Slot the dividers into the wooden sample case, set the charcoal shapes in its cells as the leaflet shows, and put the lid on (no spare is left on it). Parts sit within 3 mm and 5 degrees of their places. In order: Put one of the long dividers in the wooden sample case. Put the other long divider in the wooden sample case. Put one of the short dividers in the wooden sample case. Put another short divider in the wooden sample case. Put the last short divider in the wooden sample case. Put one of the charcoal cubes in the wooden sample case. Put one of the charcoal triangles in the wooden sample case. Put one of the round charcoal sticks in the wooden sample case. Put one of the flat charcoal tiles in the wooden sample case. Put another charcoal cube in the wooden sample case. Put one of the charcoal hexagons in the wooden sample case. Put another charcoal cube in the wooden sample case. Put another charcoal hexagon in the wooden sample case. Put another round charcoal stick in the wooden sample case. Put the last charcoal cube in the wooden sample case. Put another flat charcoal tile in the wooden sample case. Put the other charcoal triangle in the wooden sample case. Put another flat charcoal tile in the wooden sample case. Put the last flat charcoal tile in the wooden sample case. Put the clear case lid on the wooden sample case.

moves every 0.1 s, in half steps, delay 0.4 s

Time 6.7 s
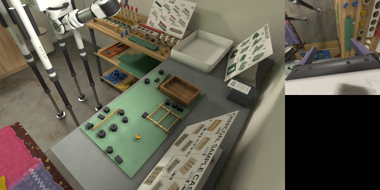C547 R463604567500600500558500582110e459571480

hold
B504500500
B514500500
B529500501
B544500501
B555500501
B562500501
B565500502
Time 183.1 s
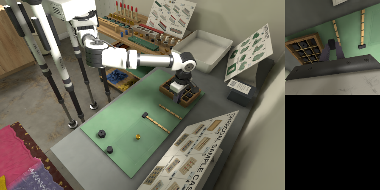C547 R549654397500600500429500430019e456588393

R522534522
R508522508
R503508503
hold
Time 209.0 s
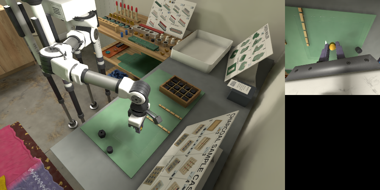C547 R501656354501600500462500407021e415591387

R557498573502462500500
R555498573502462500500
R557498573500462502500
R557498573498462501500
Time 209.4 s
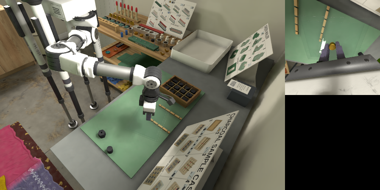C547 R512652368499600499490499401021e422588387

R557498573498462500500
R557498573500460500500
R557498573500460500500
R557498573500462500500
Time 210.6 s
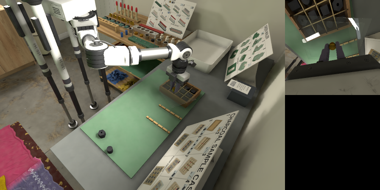C547 R546652412499600497566498425021e457589393

R525528533500480500500
R512520517500488500500
hold
R500500502
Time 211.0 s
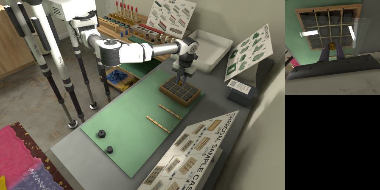C547 R557655426500600496583498445021e469591399

hold
hold
R500502500
R498508500
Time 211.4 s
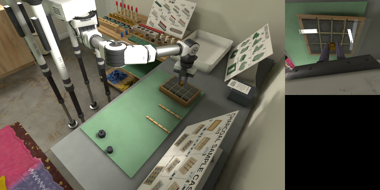C547 R559659429500600496587498451021e474594401

R498512500
R500510500
R501504506
R501502513
R500502510502500499500
R499504504504500499500
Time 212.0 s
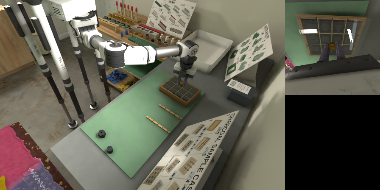C547 R559661429500600496587498451021e474595401

R500504502508500500500
R500506500
R500506500504500499500
R500506498
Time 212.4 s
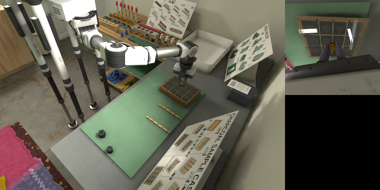C547 R559662430500600496587498451021e474595401

hold
R500504500
hold
hold
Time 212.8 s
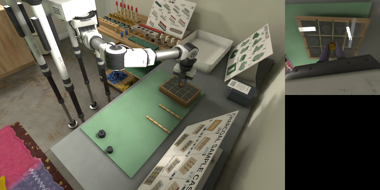C547 R559663430500600500587500451021e473597400

R500506500500500500519
hold
hold
hold
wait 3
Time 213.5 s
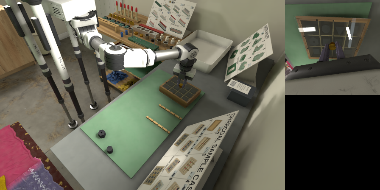C547 R559663430501600500587500451021e473597400

hold
R500478500
R500454500
R500428500
R500416500
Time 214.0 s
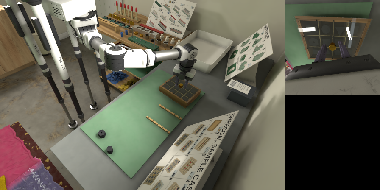C547 R559664430501600500587500451040e473598400

R500414500
R500422500
R500438500
R500450500
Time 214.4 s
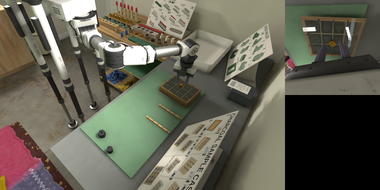C547 R559656430501600500587500451040e473594401

R500472500
hold
hold
hold
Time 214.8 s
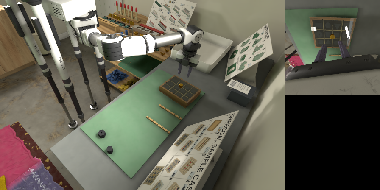C547 R559640430501600500587499451040e472586402

hold
hold
hold
hold
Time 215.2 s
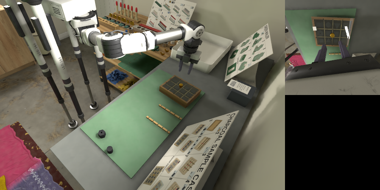C547 R559637430500600500587500451040e472584403

hold
hold
hold
hold
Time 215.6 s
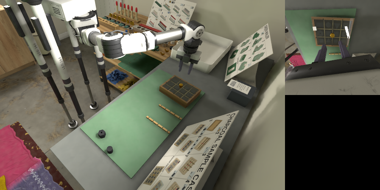C547 R559637430500600500587500451040e472584403

hold
hold
hold
hold
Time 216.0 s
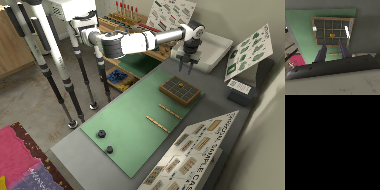C547 R559637430500600500587500451040e472584403

done
